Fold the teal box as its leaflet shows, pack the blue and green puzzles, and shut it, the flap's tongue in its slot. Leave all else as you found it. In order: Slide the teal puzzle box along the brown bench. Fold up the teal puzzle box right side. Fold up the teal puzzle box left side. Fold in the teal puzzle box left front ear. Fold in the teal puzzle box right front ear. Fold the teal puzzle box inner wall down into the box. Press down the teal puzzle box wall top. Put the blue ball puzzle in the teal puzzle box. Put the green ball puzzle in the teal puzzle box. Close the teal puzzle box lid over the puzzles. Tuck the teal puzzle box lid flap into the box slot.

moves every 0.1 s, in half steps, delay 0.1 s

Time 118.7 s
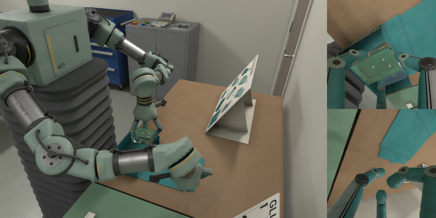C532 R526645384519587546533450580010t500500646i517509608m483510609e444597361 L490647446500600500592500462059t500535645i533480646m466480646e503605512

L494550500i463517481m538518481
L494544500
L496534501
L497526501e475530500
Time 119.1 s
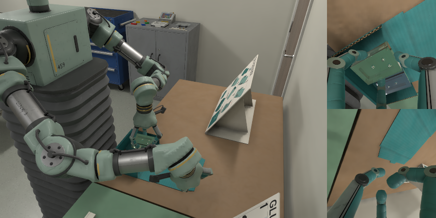C532 R526645384519587546533450580010t500500646i517509608m483510609e444597361 L489656446500600500592500462059t500535645i533480646m466480646e498612513

L497522501t500481494i470514488m530514488
L497516501t500493499i489505498m511505498
Lt500501500i501500500m499500500
Lt500502500i501499500m499499500
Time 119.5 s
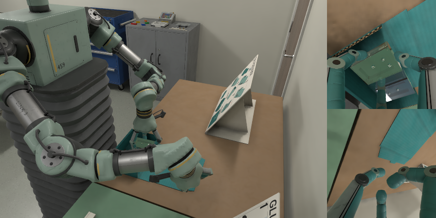C532 R526645384519587546533450580010t500500646i517509608m483510609e444597361 L489660445500600500592500462061t500536646i534480646m465480646e495616514

Lt500503500i502499500m498499500
Lt500503500i503498500m497498500
Lt500507500i505497500m495497500
Lt500507500
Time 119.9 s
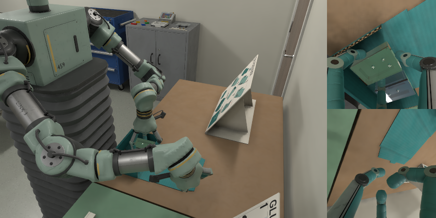C532 R526645384519587546533450580010t500500646i517509608m483510609e444597361 L489661445500600500592500462067t500539646i536479646m463478646e495617514

Li502499500m499499500
hold
Li501500500
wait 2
R492518499 L499476504
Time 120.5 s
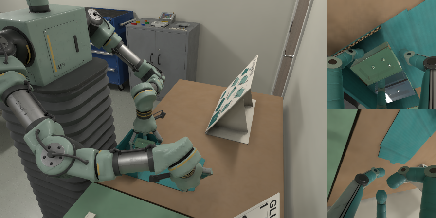C532 R526645384519587546533450580010t500500646i517509608m483510609e444597361 L489661445500600500592500462076t500546646i539477646m460476646e494617514

R489542496 L499450504i502499500
R488564498 L499418502
R494568504 L497400497500496500500t500496500i496502500m503502500
R496552507 L493408483500476500500t500488500i490506500m510506500e554416465
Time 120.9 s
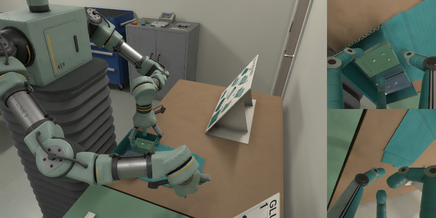C532 R525652383518587546532450580010t500500646i517509608m483510609e443599362 L489653445501600500592499462077t500546646i541476646m460476646e499611513

L488430467502454501500i490506500m510506500e538430449
L481460450502434501500t500489500i490506500m510506500
L477482440500424500500t500489500i490506500m510506500
L475496435500418500500t500489500i490506500m510506500
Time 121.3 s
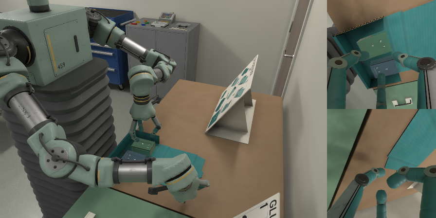C532 R525657384518587546533450580010t500500646i517509608m483510609e443602364 L487642440500600501599500486050t500532646i529483646m471483647e506599506

L476500433498416499500t500497499i495503498m505503498e493484432
R499496502 L476502433500414500500t500488496i484509493m516509493e489488431
L477502434498414499500t500499500i498501500m502501500e486488432
L477502434498414499500t500490497i488507496m512507496e484486434
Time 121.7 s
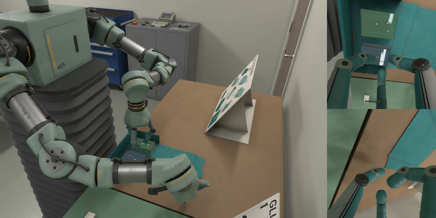C532 R525657384519587546533450580010t500500646i517509608m483510609e443602364 L484643430500600501596499527029t500523645i519489644m481489644e506595495

L477500434498416499500t500504503i505497504m495497504e481484435
R497496503 L477500434498416499500t500495499i494503498m506504498e479484434
L477506436500416500500t500505502i507496503m493496503e476488438
L479526443500424500500i505497502m495497502e469508446
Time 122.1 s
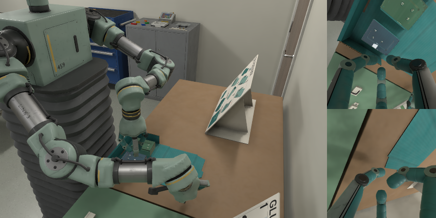C532 R525657384519587546532450580010t500500646i517509608m483510609e444602364 L480643417500600501568499573017t500518645i514492644m486492644e503592484

L483544450498434499500
L487542468498458499500t500502501
L492524487498478499500
hold
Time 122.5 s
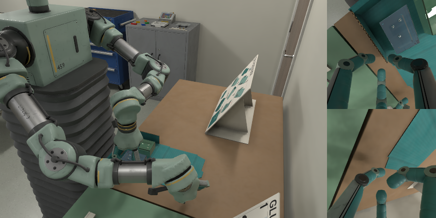C532 R525657383519587546533450580010t500500646i517509608m483510609e444602364 L477649409500600501541499591029t500523646i519489646m480489647e498594476

hold
hold
hold
hold
R498510506 L497514501
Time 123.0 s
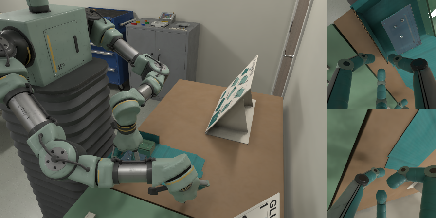C532 R525657384519587546533450580010t500500646i517509608m483510609e444602364 L477650409500600501538500593030t500523647i520488647m480489647e498594476

R499524510 L497532503
R498536512500502500500 L496546505
R498536512 L498548508
R499526508 L498534506
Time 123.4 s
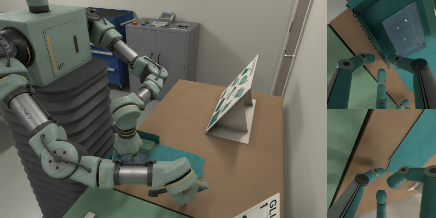C532 R525662385519587546533450580010t500500646i517509608m483510609e444603366 L477655409500600501538499592030t500523647i520488647m480489647e496597476

hold
hold
R497498503 Lt500496500i497502500m504502500
Lt500495500i496503500
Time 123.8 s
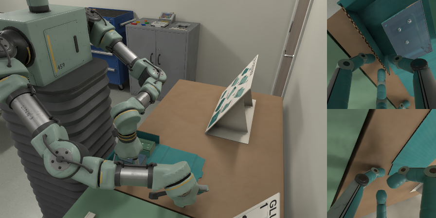C532 R525665385519587546533450580010t500500646i517509608m483510609e444604367 L477659409500600501538500592030t500523647i520488647m480489647e495601477

R497496503 Lt500495500i496503500m504503500
Lt500495500i496503500m505503500
Lt500495500i495502500
Lt500495500i495502500m505503500
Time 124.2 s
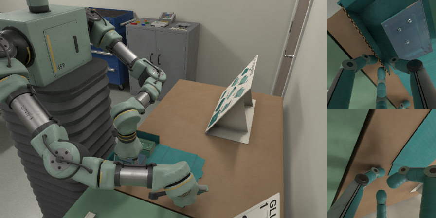C532 R525665385519587546533450580010t500500646i517509608m483510609e444605367 L477659409500600501538500592017t500516647i515492647m486492647e495601477

Lt500495500i495502500m505503500
Lt500499500i495503500m505503500
Li495503500m505503500
Li495503499m505503499
